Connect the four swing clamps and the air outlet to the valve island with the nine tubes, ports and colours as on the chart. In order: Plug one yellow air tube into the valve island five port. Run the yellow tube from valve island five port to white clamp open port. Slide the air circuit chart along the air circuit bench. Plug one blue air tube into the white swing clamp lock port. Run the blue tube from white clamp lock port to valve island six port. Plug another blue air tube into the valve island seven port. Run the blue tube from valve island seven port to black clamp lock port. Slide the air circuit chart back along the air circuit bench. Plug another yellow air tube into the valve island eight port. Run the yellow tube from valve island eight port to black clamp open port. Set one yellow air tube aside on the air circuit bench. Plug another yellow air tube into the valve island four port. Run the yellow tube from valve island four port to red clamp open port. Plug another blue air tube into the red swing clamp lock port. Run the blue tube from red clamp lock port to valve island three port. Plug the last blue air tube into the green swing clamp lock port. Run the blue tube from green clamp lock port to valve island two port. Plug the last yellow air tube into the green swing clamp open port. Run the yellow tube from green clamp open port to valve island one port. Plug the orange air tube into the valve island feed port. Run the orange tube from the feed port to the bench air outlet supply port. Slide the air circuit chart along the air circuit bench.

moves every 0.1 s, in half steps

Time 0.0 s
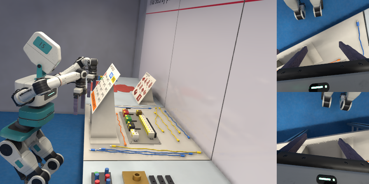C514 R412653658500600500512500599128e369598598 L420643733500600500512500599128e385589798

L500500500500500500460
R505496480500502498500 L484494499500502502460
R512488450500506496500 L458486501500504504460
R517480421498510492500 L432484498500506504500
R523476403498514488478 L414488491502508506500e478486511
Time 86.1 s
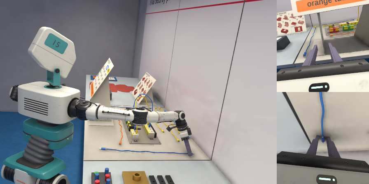C514 R604685605540591495511500599032e514617567 L403664761595524518519500402044e292640690

R500504500
hold
R500504500500500500468
hold
hold
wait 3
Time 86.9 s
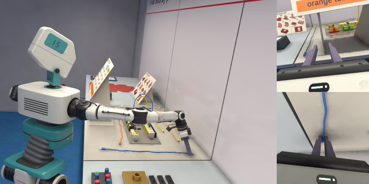C514 R603685605541591495512500599013e514617567 L403664761595524518519500402044e292640690

hold
hold
R497478500500502503500e499488504
R493450499500504506500e500480506
R479424503504508514500
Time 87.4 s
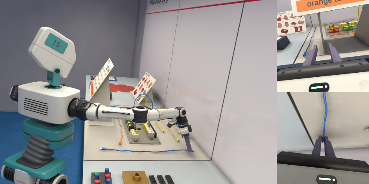C514 R602678605537593495514500599013e514615567 L403664761595524518519500402044e292640690

R463420502504514522500
R448444508503518527500
R435474510503522530500
R424506511506524529500
R417526515509524529500
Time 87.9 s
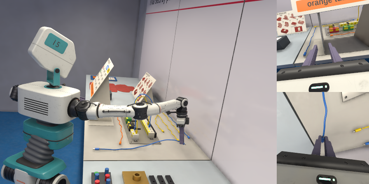C514 R586670607513599496532500595013e514611571 L403664761595524518519500402044e292640690

R418532518510522528500
R419528522512522529500
R423520531513522530500
R429510539515522529500
R435496547516520527500
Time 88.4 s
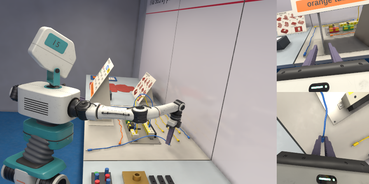C514 R565675616487599508551500586013e514614566 L403664761595524518519500402044e292640690

R441484555516520527500
R449470564519520527500
R455462572519518527500
R458454578520516526500e502482531
R460452579520518526500
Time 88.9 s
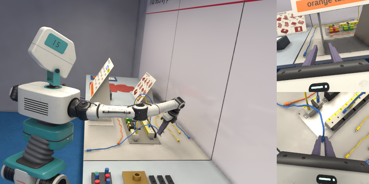C514 R552666635467590528565500576013e514612571 L403664761595524518519500402044e292640690

R461448580523518525500
R463450579524518524500
R467452577526518522500
R469458571526518522500
R475470558524518521500
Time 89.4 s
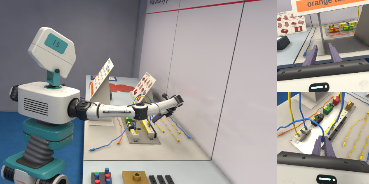C514 R543653655456572553577500564013e514612574 L403664761595524518519500402044e292640690

R482482545525518520500
R489496530528520519500
R494506522528520519500
R499514513528520517500
R502522507525520514500
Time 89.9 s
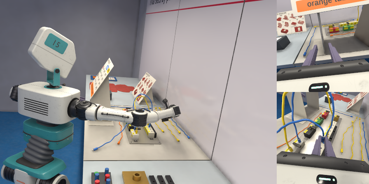C514 R541654662457549576587500549013e513618563 L403664761595524518519500402044e292640690

R503534503519516512500
R502544501512510508500
R502548501506504502500
R500546500
R500528500
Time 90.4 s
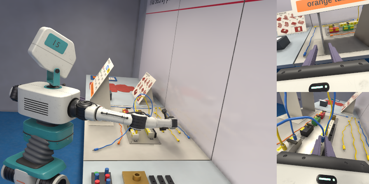C514 R541665663460540582590500543013e513621559 L403664761595524518519500402044e292640690

R500510500
hold
hold
hold
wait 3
R498502499
